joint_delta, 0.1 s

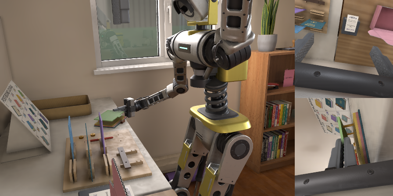R joints -22 31 29 62 -35 68 -30, 337 -489 38, 93 36 0, 0 0 -100, 4. L joints -22 141 50 83 -44 107 -148, 391 266 527, 0 0 -100, 0 100 0, 110. Torso joints 448. Base. Camera 494 909 504, -24 -93 -27, -97 26 -4

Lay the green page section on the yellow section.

R494503498508493488501496 B500500500
